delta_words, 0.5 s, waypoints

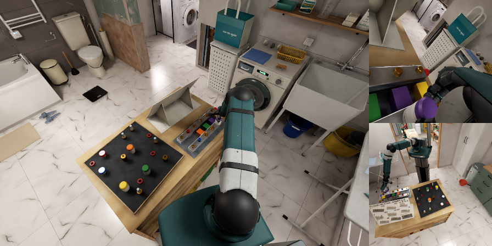R 242 900 749, 0 100 0, 19 0 98, 34, tips 15 22 124, 24 71 125, 5 71 125. Base. Head -18 52. Camera 1001, 0 79 62, 100 0 0

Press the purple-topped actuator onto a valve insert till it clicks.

R down 14 near 1 tipaway 0 close 15t503538485i498480495m500481493 B500500500
